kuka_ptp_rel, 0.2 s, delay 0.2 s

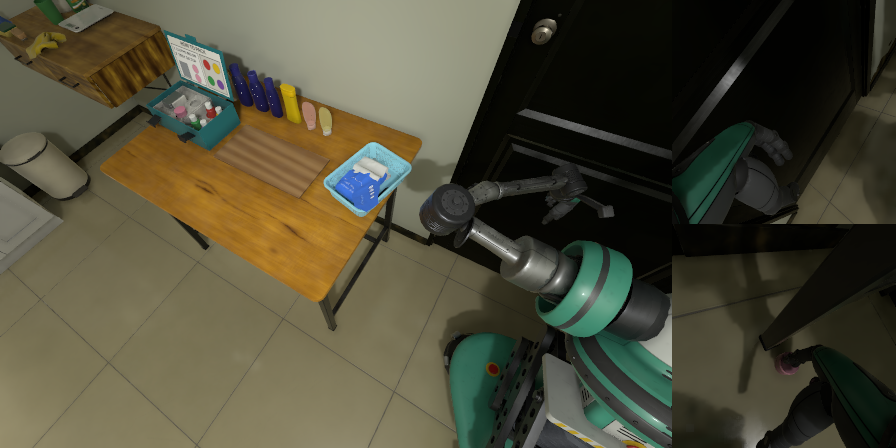R joints 19 12 6 38 3 -17 56, 269 -367 67, -16 34 -93, 47 -80 -37, 96, tips 15 -12 123, 24 106 124, 7 111 124, -10 40 66, -22 39 59. L joints 55 105 -18 143 93 -57 26, 451 237 700, -16 5 -99, -89 43 16, 29, tips 15 -24 124, 24 -69 126, 7 -68 125, -10 -40 66, -21 -39 60. Torso joints 6. Base. Camera -275 482 1528, 41 32 -86, 52 -85 -7

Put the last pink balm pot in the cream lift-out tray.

R: PTP_REL {A1 -0.80, A2 -0.69, A3 0.62, A4 1.00, A5 -1.30, A6 -0.14, A7 0.59}
R: SET_middle({middle_x 0.0, middle_y -2.6, middle_z 0.3})
L: GRIP(28.8)
